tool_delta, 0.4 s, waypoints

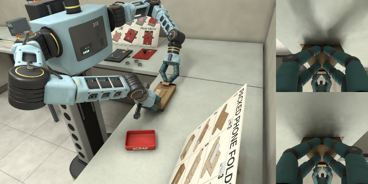R 7 529 698, 27 79 55, -90 0 44, 4, tips 19 -10 131, 19 10 131, -19 10 131, -19 -10 131. L 101 528 888, -27 79 -56, 90 0 -44, 3, tips 18 10 131, 19 -10 131, -19 -10 131, -19 10 131. Base. Camera 572, -5 55 83, 100 10 0

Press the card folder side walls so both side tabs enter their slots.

R495500510500500500499i500500501r500500500 L495500511500500500501t500500500i500500500m500499501r500501500 B500500500
